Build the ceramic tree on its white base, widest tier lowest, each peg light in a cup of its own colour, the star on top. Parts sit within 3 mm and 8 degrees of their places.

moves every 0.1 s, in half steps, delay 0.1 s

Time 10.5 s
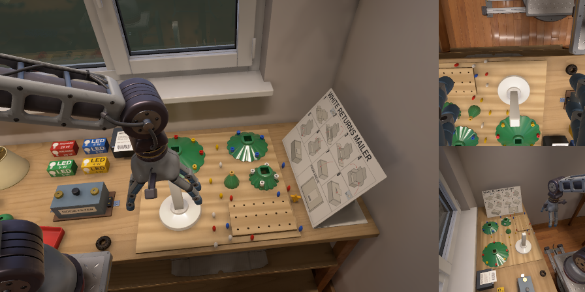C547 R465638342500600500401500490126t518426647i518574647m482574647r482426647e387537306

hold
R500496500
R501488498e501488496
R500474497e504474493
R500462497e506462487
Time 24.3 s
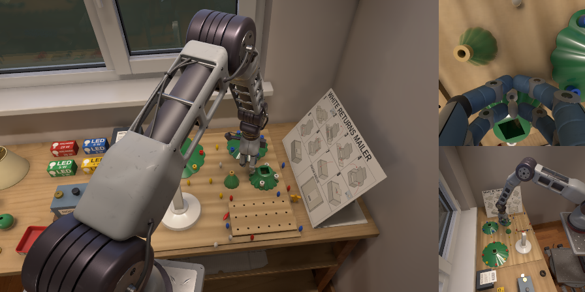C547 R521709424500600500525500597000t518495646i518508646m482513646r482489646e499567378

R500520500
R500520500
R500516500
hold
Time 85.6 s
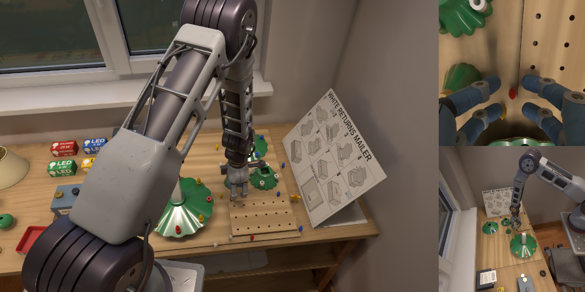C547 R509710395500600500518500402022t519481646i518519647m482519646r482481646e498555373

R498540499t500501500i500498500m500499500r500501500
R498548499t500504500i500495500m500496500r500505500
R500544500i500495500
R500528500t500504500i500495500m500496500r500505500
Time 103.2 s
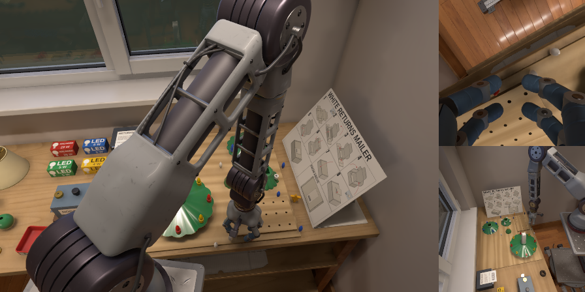C547 R516706354499600500406499535022t519481646i518519647m482519647r482481647e519550355

R513518496
hold
hold
hold
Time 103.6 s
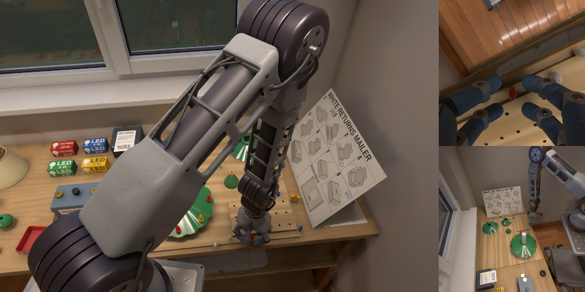C547 R519709353500600500406500533022t519481646i518519647m482519647r482481647e521552354

R499520502
R497538501t500501500i500498500m500498500r500502500
R498548499t500505500i500495500m500495500r500505500
R500542500i500495500r500505500
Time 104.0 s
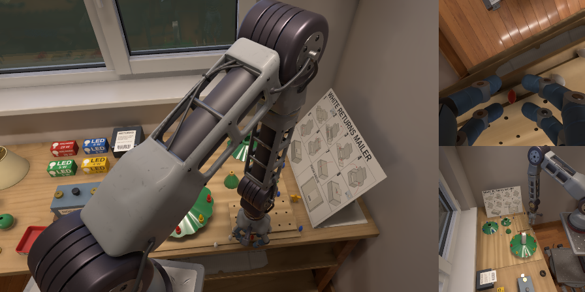C547 R519715353500600500406500533020t519482646i518518647m482518647r482482647e523558357

R500526500t500505500i500495500m500495500r500505500
R500508500t500505500i500494500m500495500r500505500
R502500501500500500500t500505500i500495500m500495500r500505500
R500496500t500505500i500494500m500499500r500501500
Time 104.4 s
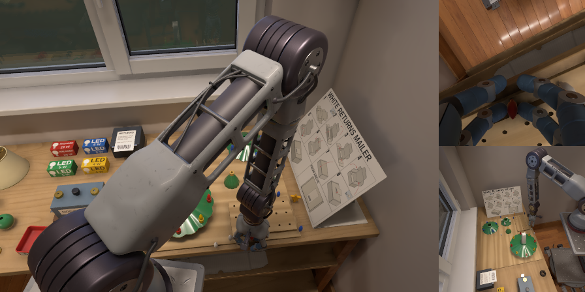C547 R519719353500600500406500533007t519489647i518512647m482513647r482487647e524562358

R495478502500502500500t500505500i500494499
R485458503500506500500t500505500i500494500m500500499
R458442508500510500500t500502499i500495498m500492497r500508497
R430436509500516500500t500507495i500488493m500484493r500516493
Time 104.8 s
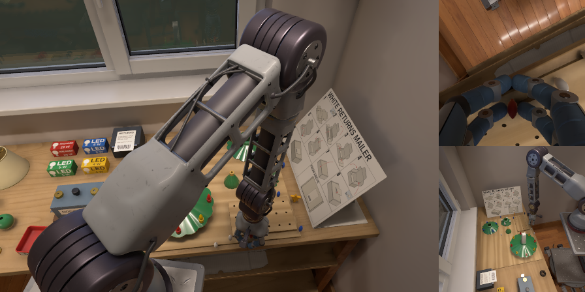C547 R517713354500600500407500536000t519494647i518507647m482513647r482487647e519554358

R409438512500518500500t500501498i500496497m500492498r500508497
R401446514499518502500
R395456516499518502500i500498499
R391464516500520500500
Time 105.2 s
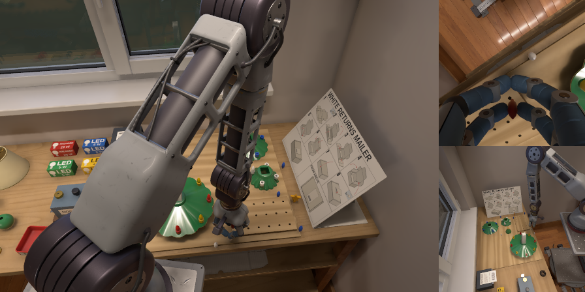C547 R498701356500600500412500547000t519493646i518506646m482513647r482488647e500543364

R388474517500520500500
R388480517499520502500
R389486519499522502500
R387490523500522500500
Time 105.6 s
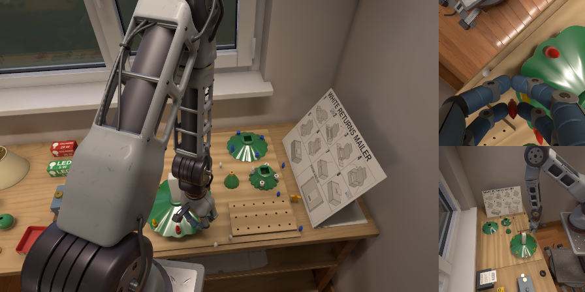C547 R474695360500600499420501560000t519493646i518506646m482512647r482488647e475538372

R387496528502522501500
R390498531501524503500
R393502537499526502500
R396506545500528500500
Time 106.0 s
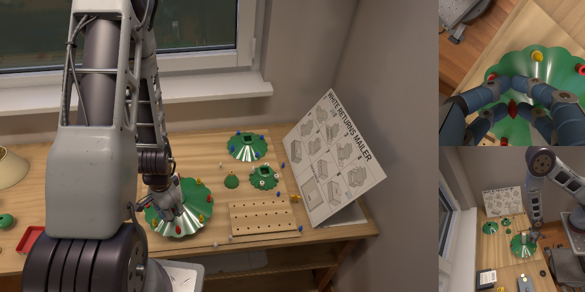C547 R451694366500600499431501572000t519493646i518506646m482512647r482488647e448537373

R405514555500528500500
R419522557501528503500
R446528549501520503500
R473528531500512500500
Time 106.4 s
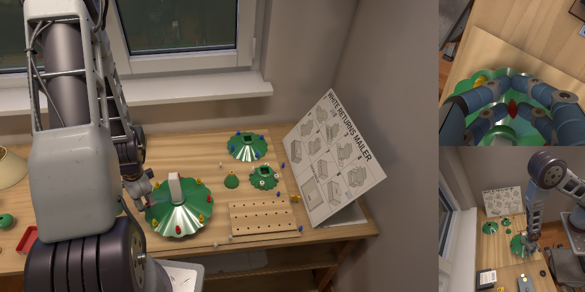C547 R432698377500600499447500585000t519493646i518506646m482512647r482488647e433541374

R490518515500506500500
hold
hold
hold
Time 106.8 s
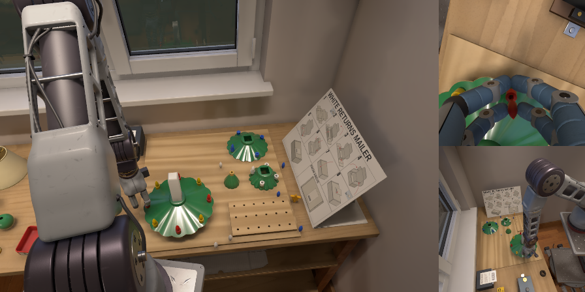C547 R430701379500600499450501587000t519493646i518506646m482512647r482488647e432544375

R503504499
R503508499
R503514499
R500518500
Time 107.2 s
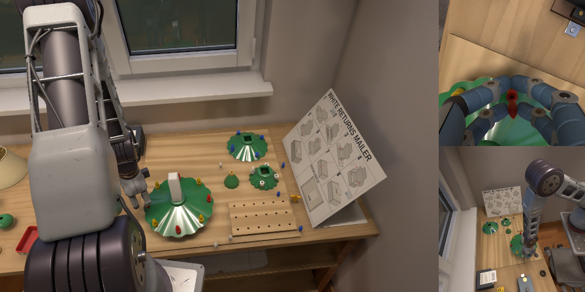C547 R430702379500600499450501586000t519493646i518506646m482512647r482488647e432545376

R500518500t500499500i500500499m500495498r500504498
R500514500t500495500i500505500m500500498r500500499
R500508500t500492501i500509501m500503499r500497500
Rr500497500
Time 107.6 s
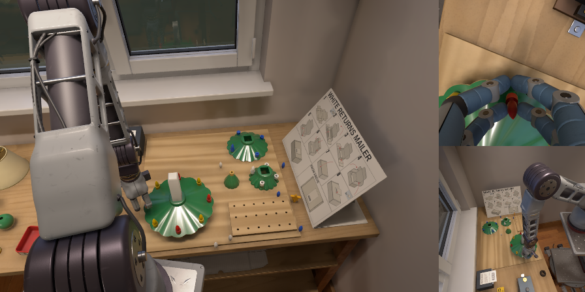C547 R430706379500600499450501586006t519488646i518510646m482514646r482487647e432548378

Rm500503500r500497500
Rm500501500
R500496500t500498500i500502500m500501500
R500478504500502500500t500496500i500504500m500503500r500497500
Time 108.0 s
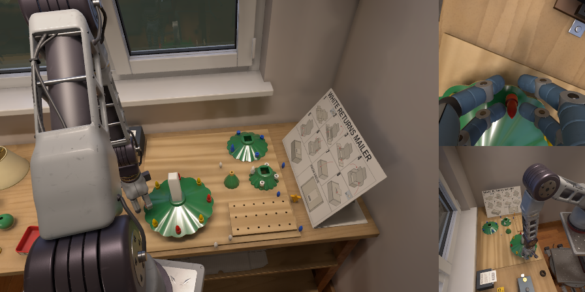C547 R430706379500600499450501586014t519485647i518515647m482516646r482484647e432548378

R503458513500504500500t500499500i500502500m500501500r500499500
R512448542500506500500t500496500i500504500m500504500r500496500
R523454573500506500500t500499500i500502500m500502500r500498500
R539468590t500495500i500505500m500505500r500495500
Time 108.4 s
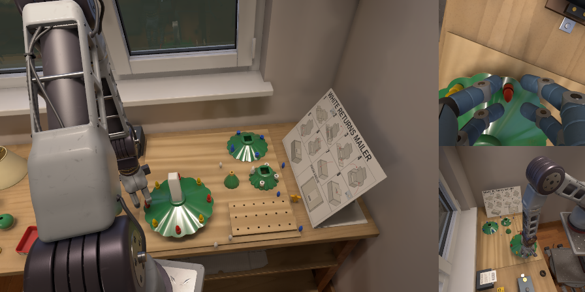C547 R432697385500600499452501588022t519481647i518519647m482518646r482482647e436540374

R552482592500502500500t500499500i500502500m500502500r500498500
R564492589500502500500t500496500i500504500m500504500r500496500
R569498585t500499500i500501500m500502500r500498500
R575502581t500496500i500504500m500505500r500495500
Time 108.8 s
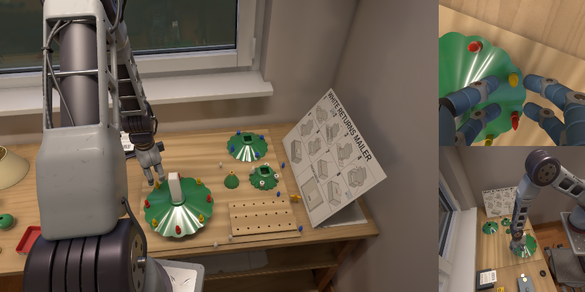C547 R443694404500600499454501589029t519478647i518522647m482522646r482478647e448542376

R580506577t500499500i500501500m500501500r500499500
R584508572t500496500i500505500m500504500r500496500
R584508568t500499500i500502500m500501500r500499500
R586510564t500496500i500505500m500504500r500496500
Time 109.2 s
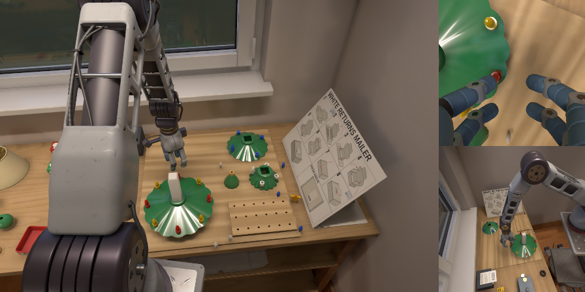C547 R460695420500600499454501589035t519474647i518526647m482526646r482474647e460548380

R588510565t500499500i500501500m500501500r500499500
R590512562t500496500i500504500m500504500r500496500
R591512560t500499500i500501500m500501500r500499500
R591512560503498499500t500496500i500504500m500504500r500496500
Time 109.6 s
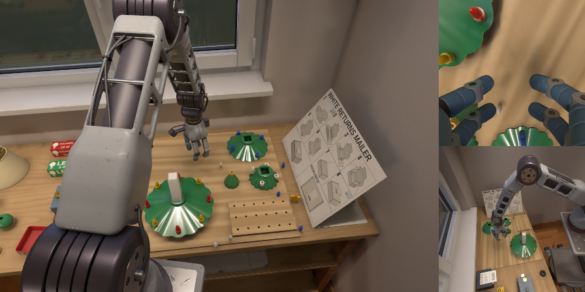C547 R478698433500600499454501589042t519471647i518529647m482528647r482472647e472557383

R593510559t500499500i500501500m500501500r500499500
R592510556t500496500i500504500m500504500r500496500
R592512556t500493500i500507500m500507500r500493500
R592514558m500507500
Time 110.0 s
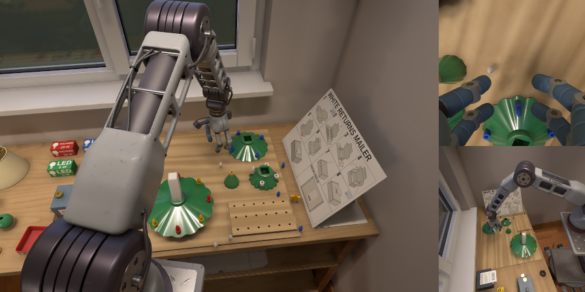C547 R498700446500600500453500588048t519468647i518532647m482531647r482469647e483568385

R592514556500498500500
R588512556
R581514553
R558518541
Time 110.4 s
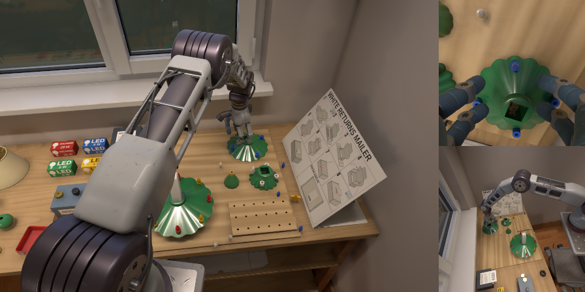C547 R518703459499600499452500588058t519463647i518537647m482537646r482463647e492586386

R535520524
R513512514
R504504505
hold
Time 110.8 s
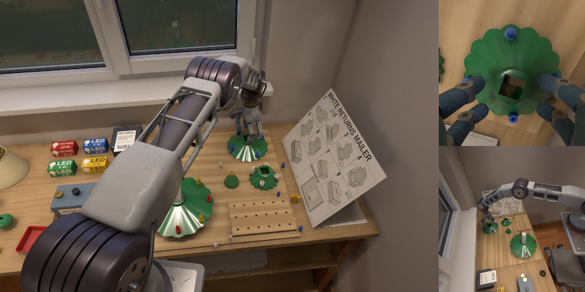C547 R523706462499600499452500588059t519463647i518537647m482537646r482463647e494595387

hold
R501516503501500498500
R501532503
R500542500
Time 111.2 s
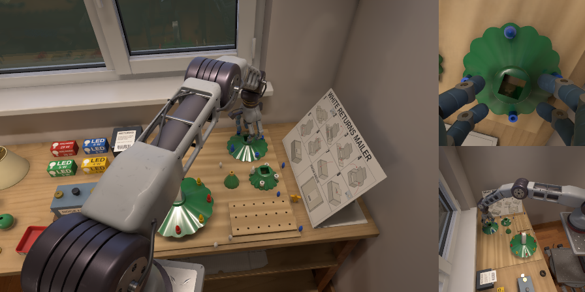C547 R523708462500600500452500588059t519463647i518537647m482537646r482463647e494597387

R500536500
R500522500
hold
hold
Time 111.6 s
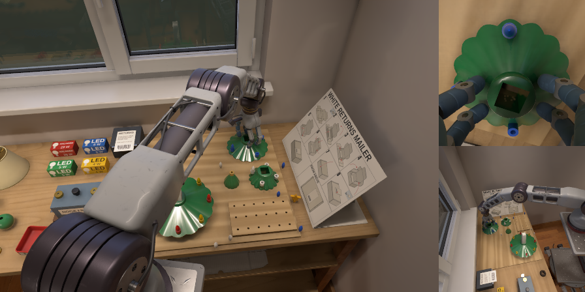C547 R523714462500600500452500588059t519463647i518537647m482537646r482463647e494602387

Rt500502500i500498500m500498500r500502500
Rt500505500i500495500m500495500r500505500
Rt500505500
Rt500505500i500495500m500495500r500505500
Rt500505500i500495500m500495500r500505500
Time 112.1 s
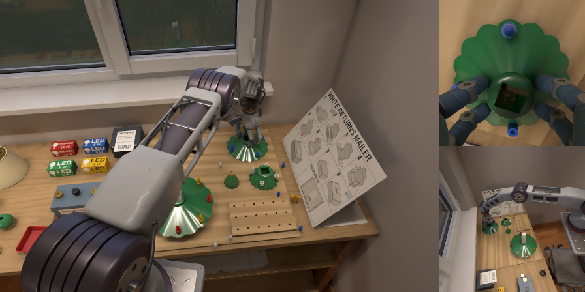C547 R523714462500600500452500588050t519467647i518533647m482533647r482467647e494602387

Rt500506500i500495500m500495500r500506500
Rt500506500i500494500m500495500r500506500
Rt500500499i500499500m500495500r500501500
Rt500509497i500487496m500488497r500512496
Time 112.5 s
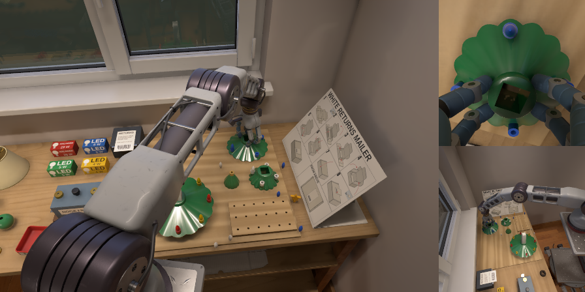C547 R523714462500600500452500588043t519471647i518530647m482529647r482471647e494602387

Rt500518494i500474491m500476492r500524491
Rt500525491i500466486m500467486r500534486
R500492500m500468487
R500486500t499520493i500471489m500472489r500528489
R493472492t499517495i500475492m500476492r500524492
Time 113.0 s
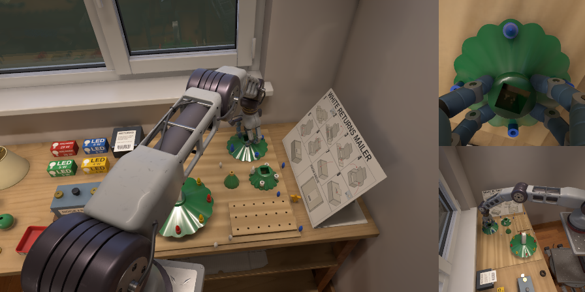C547 R523713462500600500452500588038t519473646i518528646m482527646r482474646e494601387

R485462481500502500500t499516496i500476493m500478493r500522493
R469444464500504500500t500518494i500473491m500474491r500526491
R456436450500506500500t500521493i500470489m500471489r500529489
R448426440500508500500t499523491i500467486m500468487r500532487
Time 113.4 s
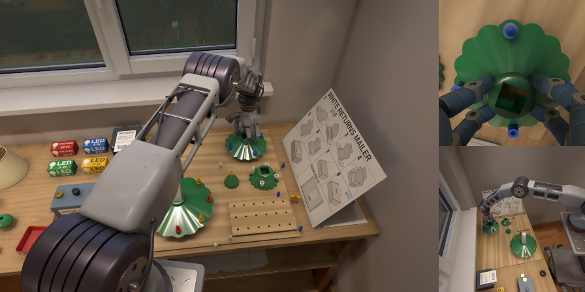C547 R517703455501600501455500589039t519473646i518528646m482527646r482473646e491581386

R447428437500508500500
R448428435500506500500i500467487
R446428434499504502500
R446430434497504501500
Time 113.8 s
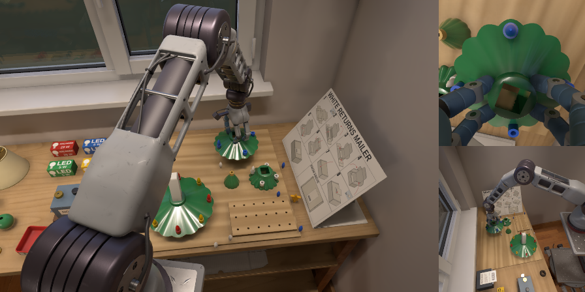C547 R508690444501600501459499591038t519473646i518528646m482527646r482474646e486556379

R446430434497504501500
R444432433
R444432433500502500500
R443436431
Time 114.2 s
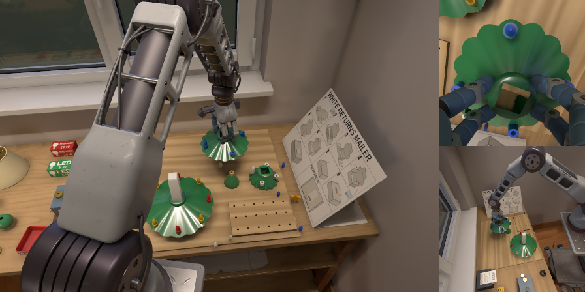C547 R496676430501600501461500592038t519473646i518528646m482527646r482474646e478537370

R443438431
R442442430
R441444427
R438452423497498501500
